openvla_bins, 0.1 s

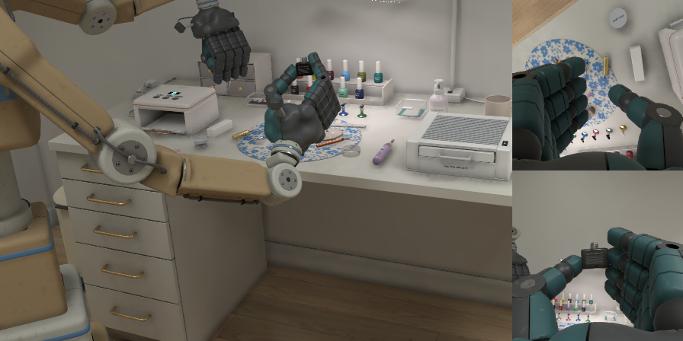R 108 -201 1497, 24 -86 44, 92 6 -40, 31, tips 0 -33 180, 43 23 184, 14 23 184, -14 23 184, -43 23 184. L -90 -275 1963, 22 95 22, -57 -5 82, 31, tips 0 30 180, 43 -27 183, 14 -27 183, -14 -27 183, -43 -27 183. Camera 719, -9 -91 -40

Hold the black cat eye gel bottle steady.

128 128 128 128 128 128 27 128 128 128 128 128 128 128 128 128 128 128 128 128 128 128 128 128 128 128 128 128 50 128 128 128 128 128 128 128 128 128 128 128 128 128 128 128
